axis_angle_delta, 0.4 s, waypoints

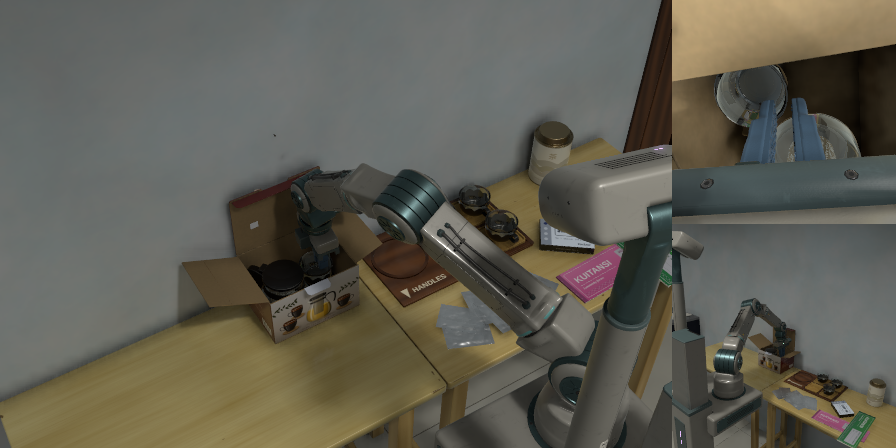R 678 164 851, 9 -8 -99, -99 8 -9, 12. Base. Camera -489 733 2214, 64 -33 -70, -49 -87 -3

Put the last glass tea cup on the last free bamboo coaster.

position: 0.2 -0.1 -4.6; rotation: -0.02 0.04 -1.00 0.4
base: 0.0 0.0 0.0
